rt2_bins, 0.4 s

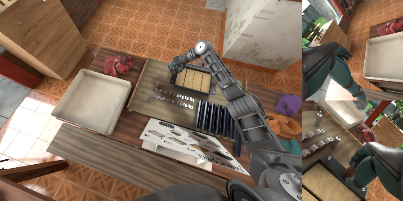R 628 -300 940, 3 0 -100, 36 93 1, 36, tips 15 22 124, 24 73 125, 8 72 125, -10 41 58. L 422 476 1227, 0 0 -100, -100 0 0, 96, tips 15 12 123, 21 -106 124, 4 -106 125, -13 -107 122. Base. Head -15 68. Camera 215 -15 1562, 36 -10 -93, -26 -97 0

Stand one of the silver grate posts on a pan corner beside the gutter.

0 128 128 139 128 128 128 148 128 129 128 128 127 128 128 127 129 128 128 132 128 128 128 128 128 128 0 128 128 128 128 128 128 128 128 128 128 128 128 128 128 128 128 128
